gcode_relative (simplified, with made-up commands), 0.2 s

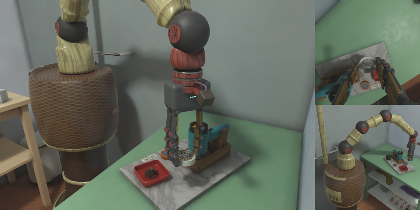R 598 -446 124, 0 -1 -100, -81 -58 0, 50. Camera 652 -919 432, -23 90 -36, 97 24 -2

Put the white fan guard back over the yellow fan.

G91 G1 X2.9 Y15.4 Z40.5 A0.0 B0.0 C0.0 S47.6
